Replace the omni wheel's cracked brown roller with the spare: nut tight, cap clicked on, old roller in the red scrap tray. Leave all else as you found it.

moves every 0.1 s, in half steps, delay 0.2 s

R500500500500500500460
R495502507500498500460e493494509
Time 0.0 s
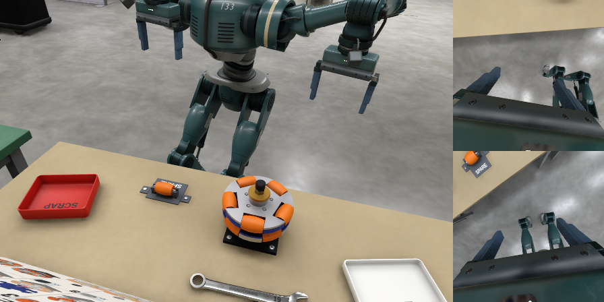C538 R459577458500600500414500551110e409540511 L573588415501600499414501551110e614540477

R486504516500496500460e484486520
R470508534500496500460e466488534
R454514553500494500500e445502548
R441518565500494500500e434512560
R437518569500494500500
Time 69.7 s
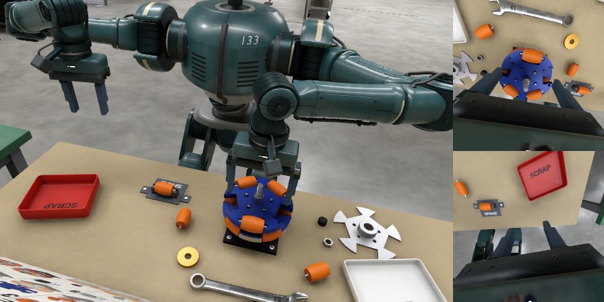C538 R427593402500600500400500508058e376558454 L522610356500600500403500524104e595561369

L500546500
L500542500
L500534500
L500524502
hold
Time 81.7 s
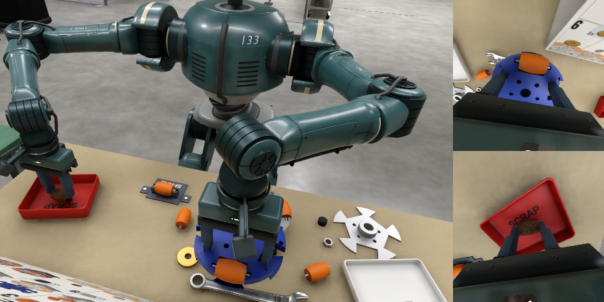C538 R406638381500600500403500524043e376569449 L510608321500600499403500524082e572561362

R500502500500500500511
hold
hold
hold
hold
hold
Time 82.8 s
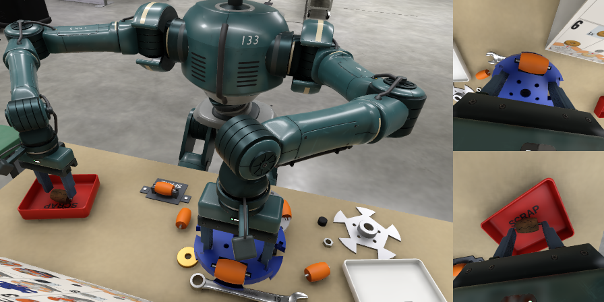C538 R406638381500600500403500524054e376569449 L510608321500600499403500524082e572561362

R547448507
R574456510e507480475
R590468510e510480465
R594478514e515484456
R596486513e519488450
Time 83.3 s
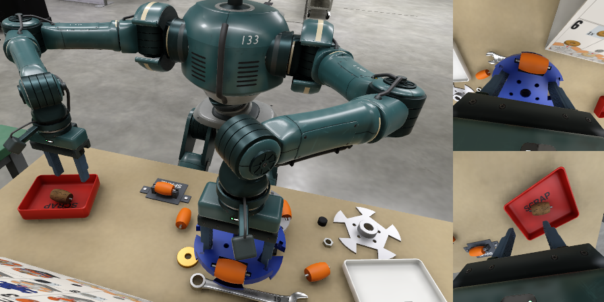C538 R419624382500600500403500525058e377565446 L510608321500600499403500524082e572561362

R598490513e526490441
R600496513e533490434
R600500513
R598504511
R596508513
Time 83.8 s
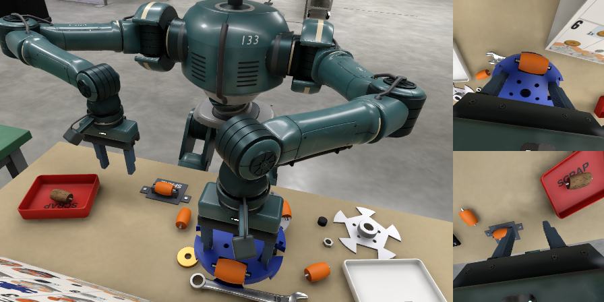C538 R445621386500600500403500525058e383561431 L510608321500600499403500524082e572561362

R582512511
R563516507
R539518506500498498500
R517516504
R504510502
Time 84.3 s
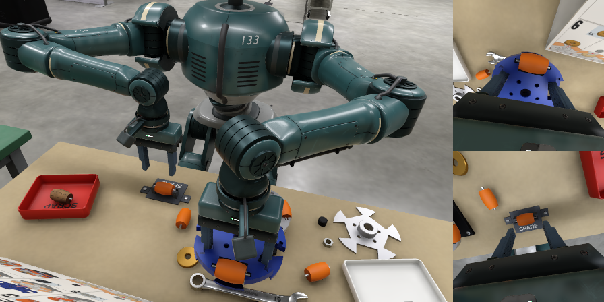C538 R466624389500600501403500525058e395561414 L510608321500600499403500524082e572561362

hold
hold
hold
R500512500
R500526500
R500540500498502502500e505514493
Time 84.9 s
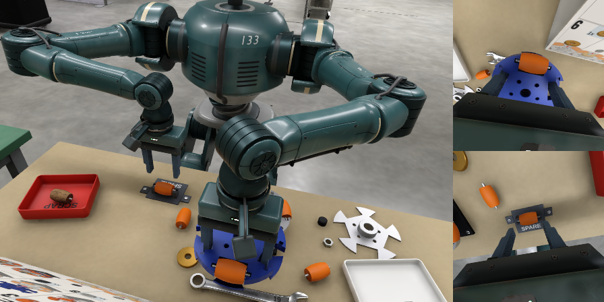C538 R468626389501600500403501524058e397563413 L510608321500600499403500524082e572561362

R498546500e507514493
R498540500500500500500
R500526500
R500512500
hold
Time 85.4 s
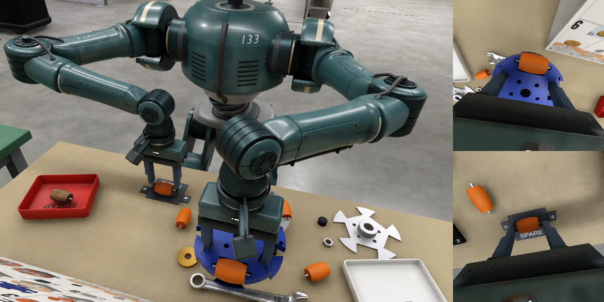C538 R468636389500600500403500524058e398567411 L510608321500600499403500524082e572560362

hold
R500498500500500500473
hold
hold
R500500502
hold
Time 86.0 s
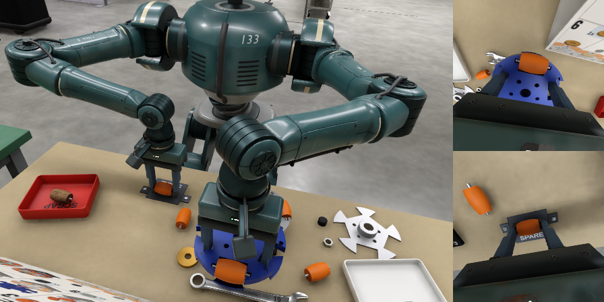C538 R468638389500600500403500524048e398568411 L510608321500600499403500524082e572560362

hold
hold
hold
R500488500
R500472500
R506456499
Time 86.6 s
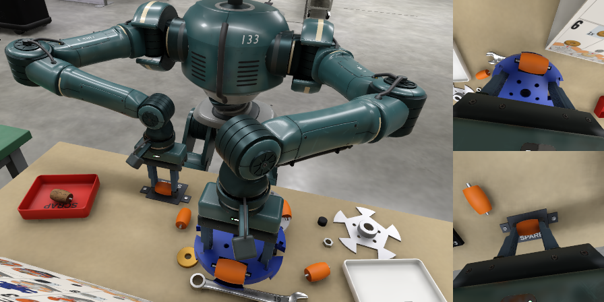C538 R468637389500600500403500524043e398568411 L510608321500600499403500524082e572560362

R516448498
R542442493
R569442488
R589450486
R595460485
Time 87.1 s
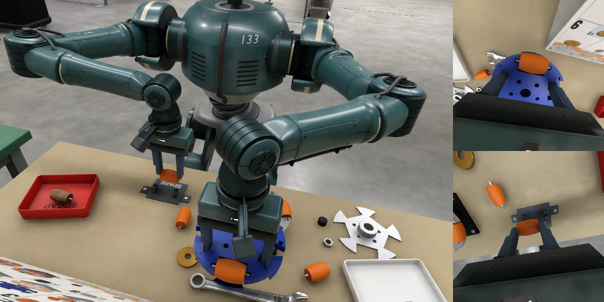C538 R472626388500600500403500524043e401562409 L510608321500600499403500524082e572560362

R599470485
R601474483e596482459
R601480483e595482467
R601486485
R599492485
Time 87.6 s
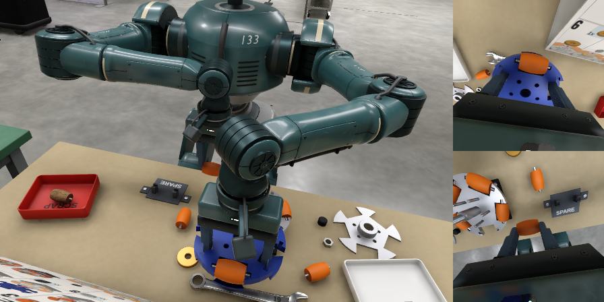C538 R501615383500600501403499524043e424556396 L510609321500600500403500524082e572561362

R593498486
R573504488
R549508490
R528510495
R514510498
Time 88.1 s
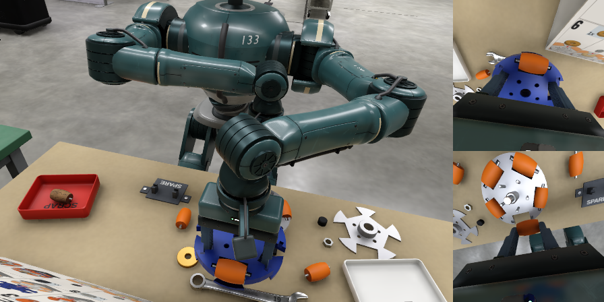C538 R524614380500600501403500524043e449555391 L510608321500600499403500524082e572561362

R506508499
hold
R498502500
hold
hold
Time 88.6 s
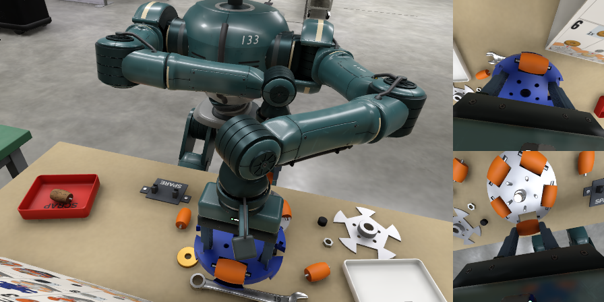C538 R527616379500600500403500524043e453557391 L510608321500600499403500524082e572561362

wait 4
R500506500
R500516500
R500524500
R500530500
R502530502
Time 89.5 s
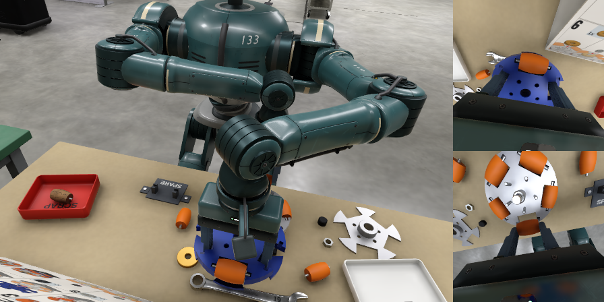C538 R527619379500600501403500524043e453558390 L510608321500600499403500524082e572561362

R500526502
R500522500
R500520500
R500518500
R500514500
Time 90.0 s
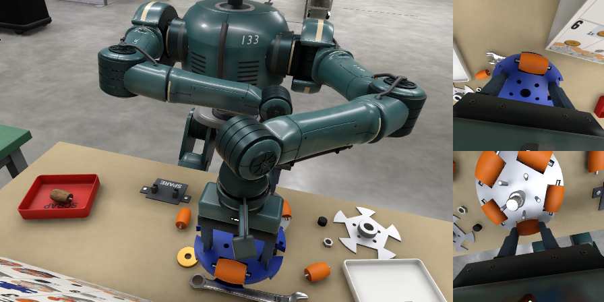C538 R527626379500600500403500524043e453562390 L510608321500600499403500524082e572561362

hold
hold
hold
R500504502500500500515
hold
hold
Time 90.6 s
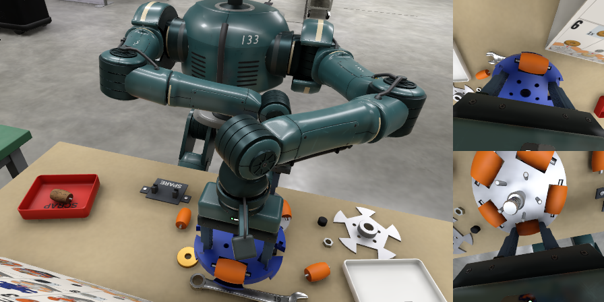C538 R527628379500600500403500524043e453563390 L510608321500600499403500524082e572561362

hold
R500500500
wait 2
R500484500
R498466500
R481444506500498500500
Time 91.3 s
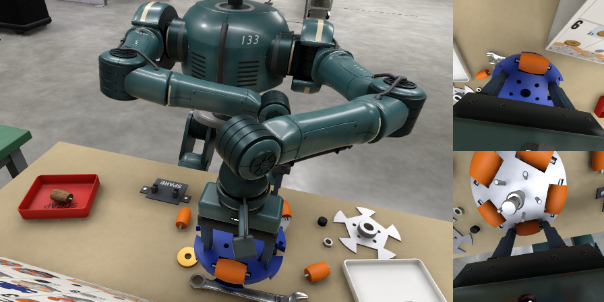C538 R527629379500600501403500524058e453563390 L510608321500600499403500524082e572561362

R461430510500496500500
R437432515500496500500
R420442521500496500500 L500494502
R408452524500496500500 L500488504
R402458523500494502500 L503480508
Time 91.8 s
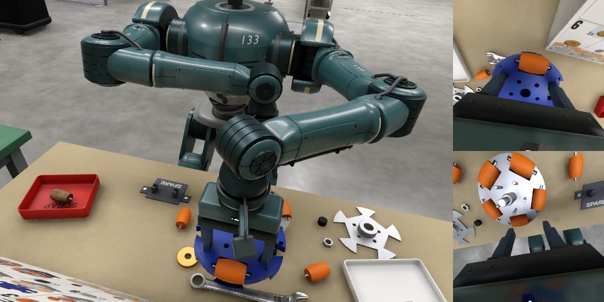C538 R519614381500600500403500522058e444556391 L510608321500600499403500524082e572561362

R400466525 L508472521
R400470525502496500500 L514468539
R400472525502496500500e405490551 L520468556
R398476525500494502500 L524470572
R396478526 L529474579
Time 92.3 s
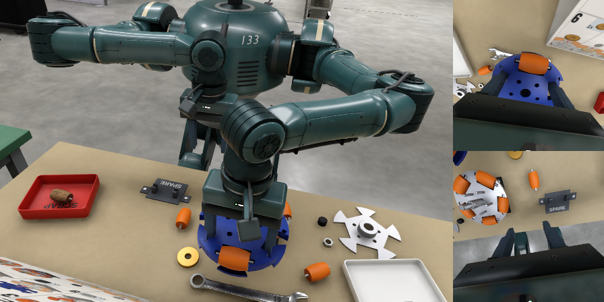C538 R493603387501600500402501518058e418551399 L512604325500600499403500524082e576559363

R396480526502496500500 L529480583
R396482526502496500500 L529490579e546490517
R396484526502496502500 L526496574
R396484526500494502500 L521502560
R394486526e440514597 L515506543
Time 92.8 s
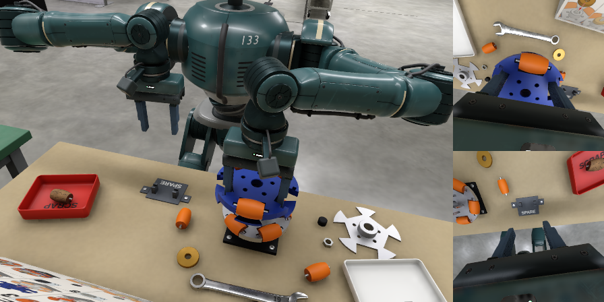C538 R465597393501600500401501514058e394552418 L519600346500600499403500524082e590557367

R394488526502496500500e449516600 L509508525
R398490525502496500500e459520597 L504508514
R408492522500496502500 L503506506
R424494519500496502500 L500502502
R455496511 L500498502
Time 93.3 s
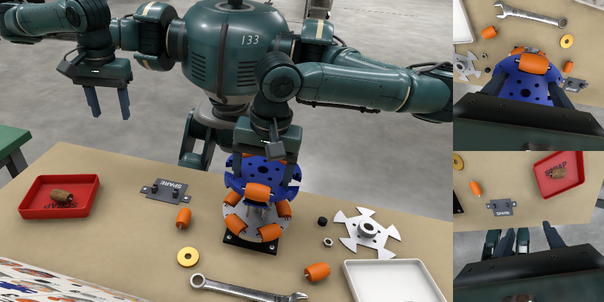C538 R440594399501600500400501510058e378557444 L522602356500600499403500524082e595557369

hold
hold
R500500500
hold
hold
